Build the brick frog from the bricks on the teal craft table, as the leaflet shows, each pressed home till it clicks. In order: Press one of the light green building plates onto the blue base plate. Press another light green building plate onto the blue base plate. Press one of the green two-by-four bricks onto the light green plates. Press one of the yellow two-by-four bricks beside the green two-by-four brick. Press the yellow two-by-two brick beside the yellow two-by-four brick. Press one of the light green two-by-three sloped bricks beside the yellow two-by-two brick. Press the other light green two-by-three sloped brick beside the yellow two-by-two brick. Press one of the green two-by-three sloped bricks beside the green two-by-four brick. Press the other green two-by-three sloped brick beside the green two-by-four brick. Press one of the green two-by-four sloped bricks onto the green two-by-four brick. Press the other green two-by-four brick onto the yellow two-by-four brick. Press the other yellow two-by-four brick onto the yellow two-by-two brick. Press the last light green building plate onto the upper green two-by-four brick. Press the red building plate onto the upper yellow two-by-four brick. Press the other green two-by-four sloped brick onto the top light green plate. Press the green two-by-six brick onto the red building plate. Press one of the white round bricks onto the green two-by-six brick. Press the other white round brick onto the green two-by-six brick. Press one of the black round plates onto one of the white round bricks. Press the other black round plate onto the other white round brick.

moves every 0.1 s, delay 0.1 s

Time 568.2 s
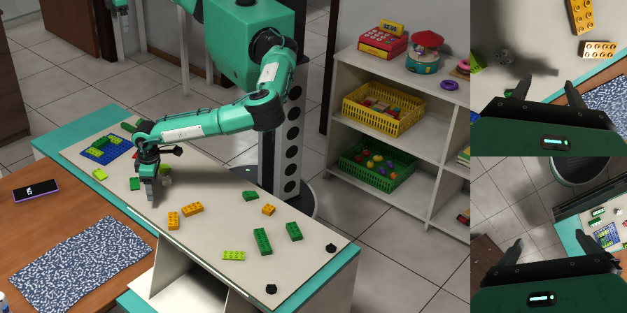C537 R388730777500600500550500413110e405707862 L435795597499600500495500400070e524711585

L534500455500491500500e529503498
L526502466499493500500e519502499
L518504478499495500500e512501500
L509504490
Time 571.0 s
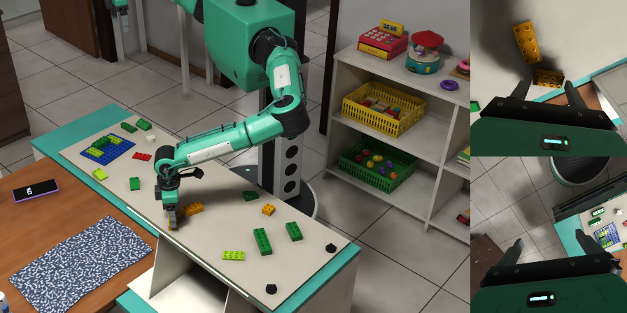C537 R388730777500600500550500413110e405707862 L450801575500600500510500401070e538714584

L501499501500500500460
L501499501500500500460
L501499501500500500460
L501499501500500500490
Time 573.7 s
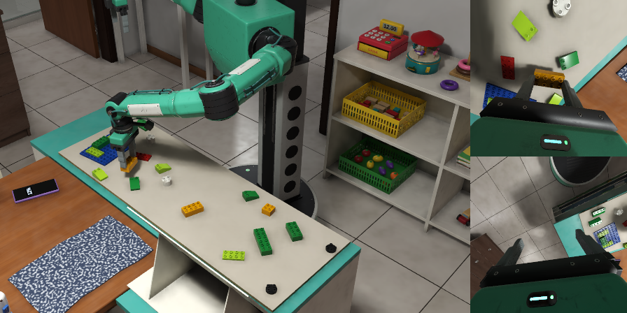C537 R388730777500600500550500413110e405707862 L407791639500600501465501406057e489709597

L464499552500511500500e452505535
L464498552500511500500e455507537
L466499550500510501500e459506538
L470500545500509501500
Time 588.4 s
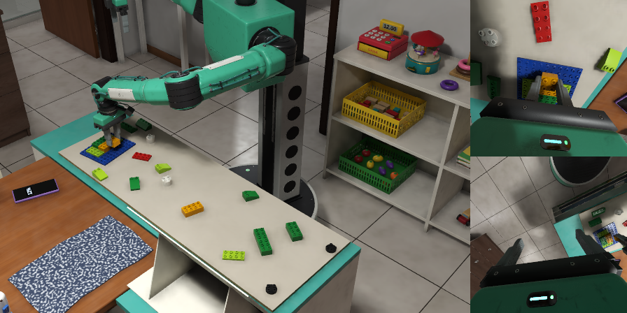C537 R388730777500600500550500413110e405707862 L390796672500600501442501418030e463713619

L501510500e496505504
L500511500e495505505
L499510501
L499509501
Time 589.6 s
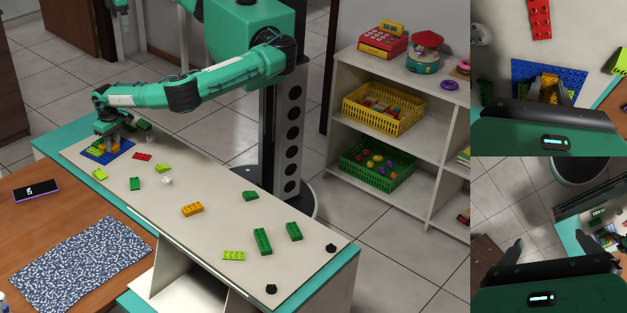C537 R388730778500600500550500413110e405707862 L389803672500600501442501419031e461717621

hold
hold
hold
hold
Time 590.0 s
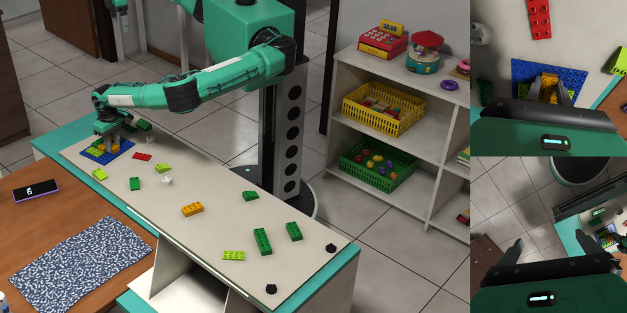C537 R388730777500600500550500413110e405707862 L389803672500600501442501419030e461717620

L502501500500500500514
hold
hold
hold
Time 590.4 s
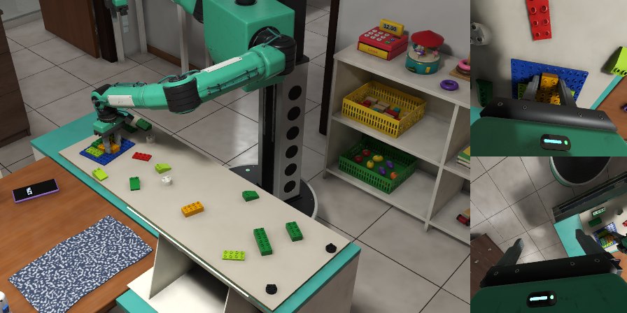C537 R388730777500600500550500413110e405707862 L389804672500600501442501419045e461717620

L502497500
L501490500
L501482498
L501479492
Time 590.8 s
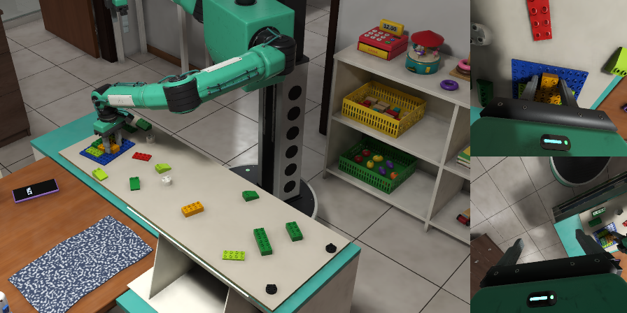C537 R388730777500600500550500413110e405707862 L389802672500600501442501419044e461717620

L500480483500501500500e507489493
L499486468500503500500e511491489
L499491455500505500500
L499496446500506500500
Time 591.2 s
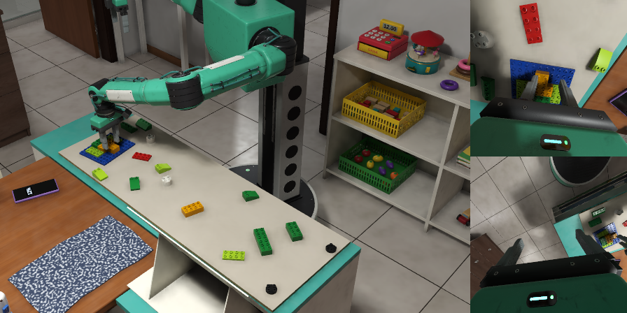C537 R388730778500600500550500413110e405707862 L388795665500600501440500420044e465712617

L498499443500506500500
L498500446499505500500e511505489
L499502453499505500500e509503492
L499505467499504500500
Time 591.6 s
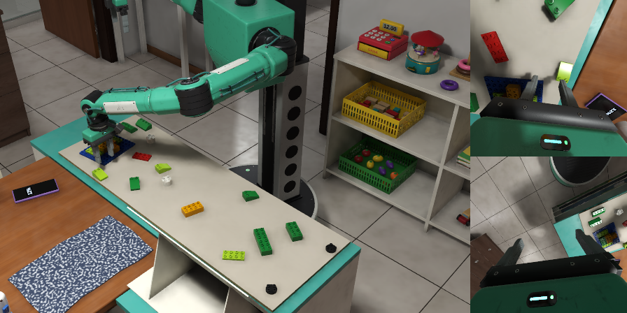C537 R388730777500600500550500413110e405707862 L387794642500600501434500425044e471714610

L500509479
L500505491
L501502497
hold
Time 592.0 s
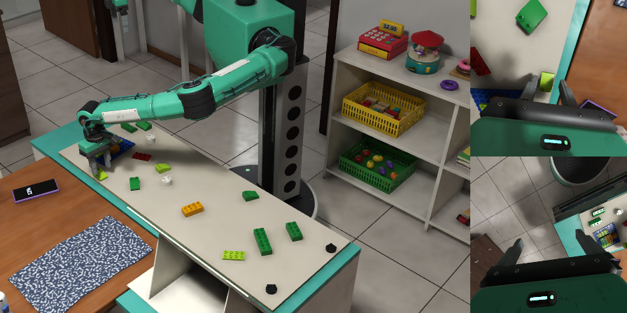C537 R388730777500600500550500413110e405707862 L386797632500600500431500427044e473715609

hold
hold
hold
L501499501
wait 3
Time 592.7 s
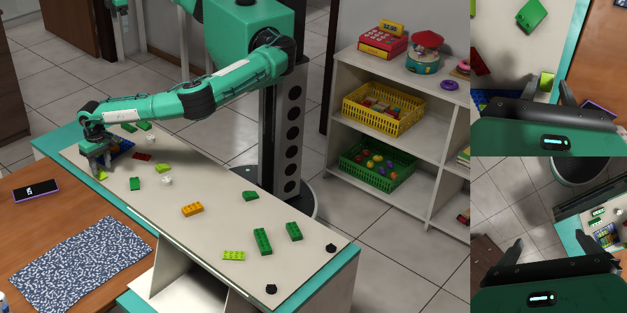C537 R388730777500600500550500413110e405707862 L386797632500600500431500427044e473715609

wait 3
L502507500500501500500
L502515501
L502519500
L501516499
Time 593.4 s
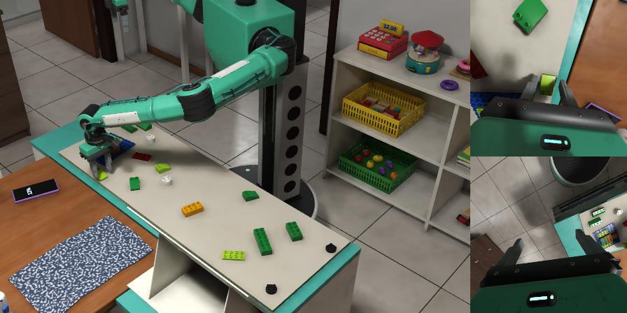C537 R388730777500600500550500413110e405707862 L386801633500600500431500428044e472717609

L502510500
L501505501
L501501500
hold
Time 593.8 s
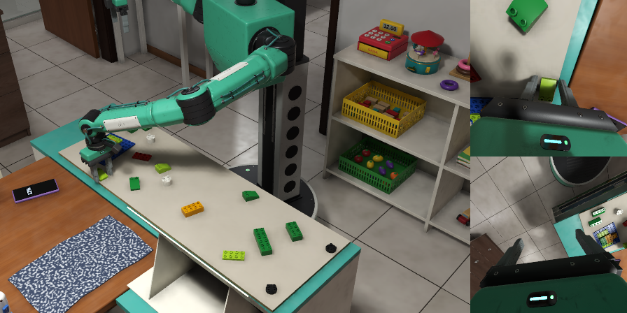C537 R388730777500600500550500413110e405707862 L386806633500600500431500428044e472720609

L501499499500500500460
L501499500500500500460
L501499500500500500460
L502499500500500500490
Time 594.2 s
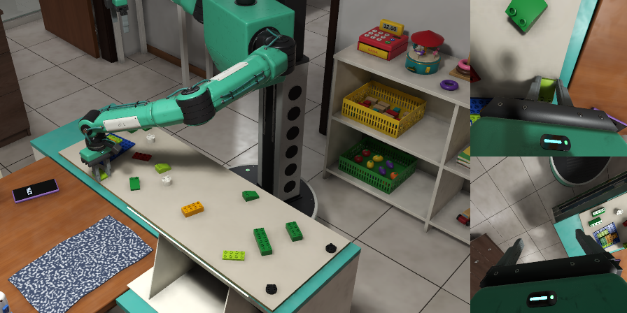C537 R388730777500600500550500413110e405707862 L386806633500600500431500428031e472720610

L502499500500500500490
L501499500500500501490
hold
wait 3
L502490500
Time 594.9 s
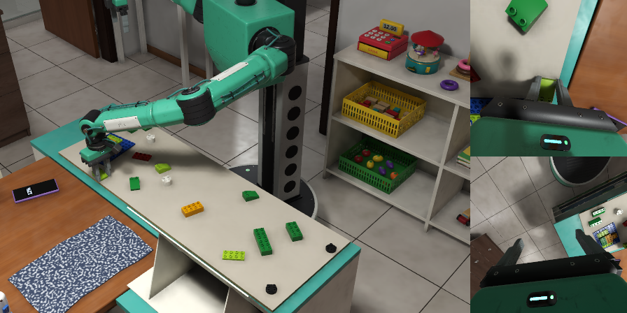C537 R388730777500600500550500413110e405707862 L386806633500600500431499428031e472720609

L502482502e499488500
L505476511500499500500
L509477523501497500500
L513483537501496500500
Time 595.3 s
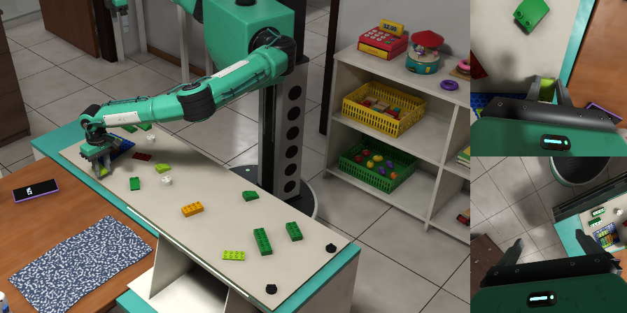C537 R388730777500600500550500413110e405707862 L387800634500600500431499427031e473716609

L516490548501495499500
L518496554500495500500e491494508
L519498555500495500500e489495510
L518500551501495500500e487496512
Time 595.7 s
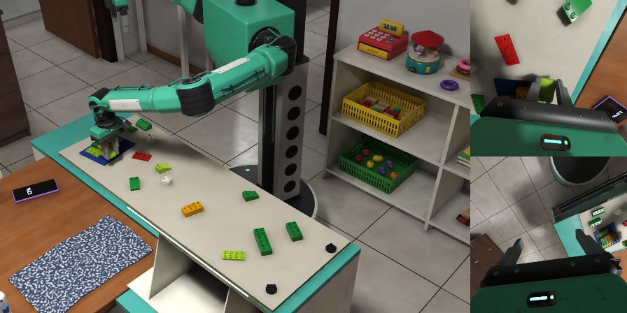C537 R388730777500600500550500413110e405707862 L393795653500600500436500423031e472712610

L515500545501496500500
L512502533501497500500
L509504522501498500500
L505503510
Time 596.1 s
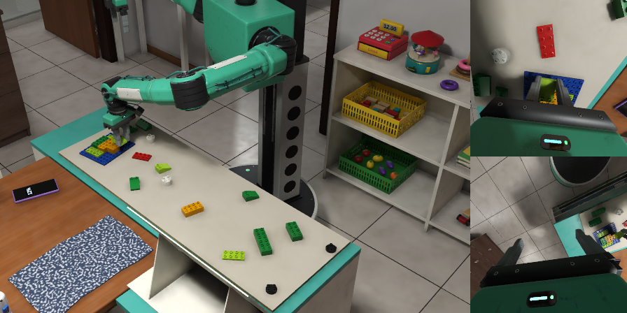C537 R388730778500600500550500413110e405707862 L399795672500600500441500419031e467711614

hold
L501499500
L501499500
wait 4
L501503500499500499500
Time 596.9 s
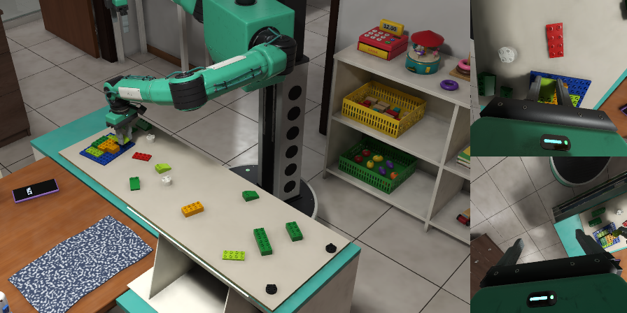C537 R388730777500600500550500413110e405707862 L400796674500600501442501419031e467711615

L500506500498499498500
L500510501
L500511501500500499500
L499511500
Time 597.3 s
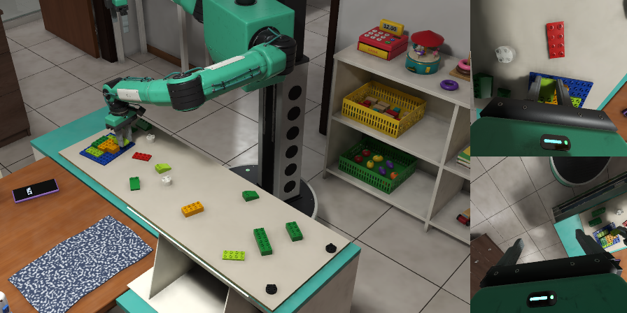C537 R388730778500600500550500413110e405707862 L400800675502600499442501418031e465713616

L498508499
L498506499
L499503499
L500504500
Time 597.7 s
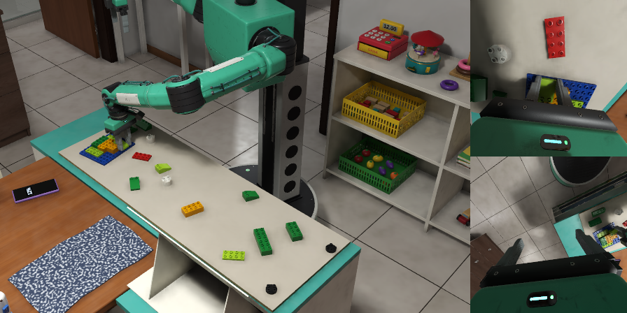C537 R388730777500600500550500413110e405707862 L399803675502600500442501419031e464716617

L501506500
hold
L501503500
hold
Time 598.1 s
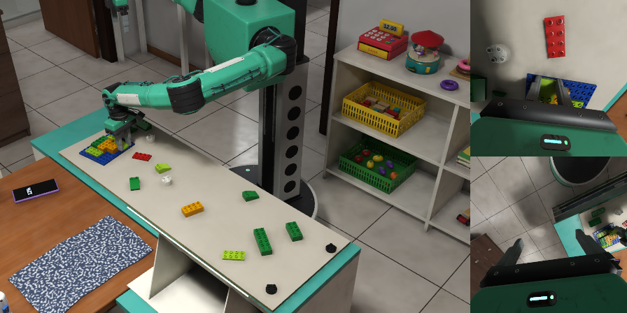C537 R388730777500600500550500413110e405707862 L398803675502600500442501418031e464716617

hold
hold
L502503500500500500510
L502503500500500500507
hold
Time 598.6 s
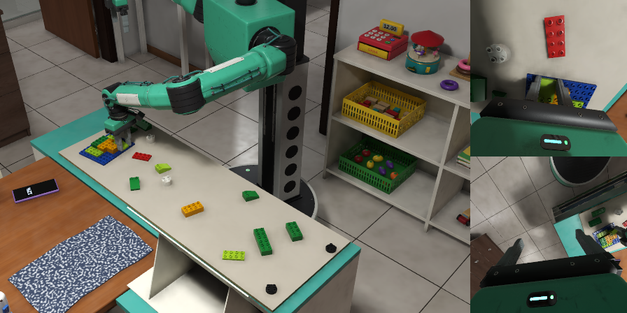C537 R388730777500600500550500413110e405707862 L399804675502600500442501419041e464716617

hold
L501497500e498497502
L501492500e499493502
Re499501499 L501486499
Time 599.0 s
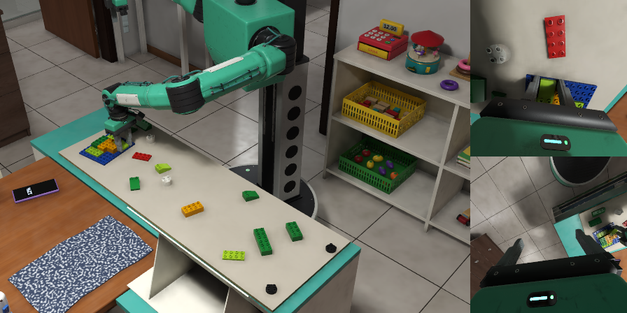C537 R388730777500600500550500413110e405707862 L398803675502600500442501419038e464716617

L502484499
L500485501500500500475
L499495506
L496499507
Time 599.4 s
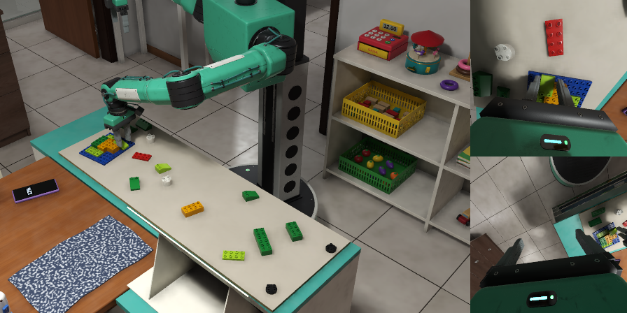C537 R388730777500600500550500413110e405707862 L398798675502600500442501419024e464712617

L498504504
L500510500
L502516499
L502515500
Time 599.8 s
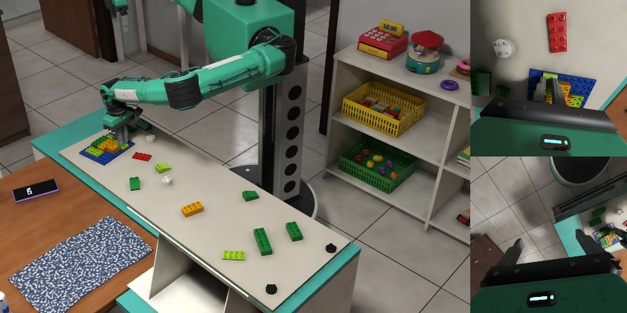C537 R388730777500600500550500413110e405707862 L397801677502600500442501419013e463713619

hold
L502509500
L502503500
L502500500
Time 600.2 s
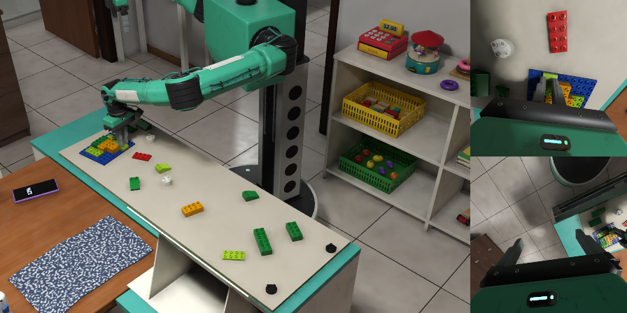C537 R388730778500600500550500413110e405707862 L397801677502600500442501418013e463714619

hold
hold
hold
L501500500
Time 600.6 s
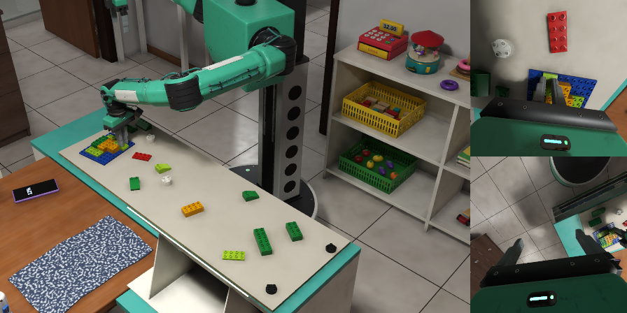C537 R388730777500600500550500413110e405707862 L397801677502600500442501418013e463714619

L501495500
L502486500
L505478497500497500500
L512475493500491500500
L522478487500484501532
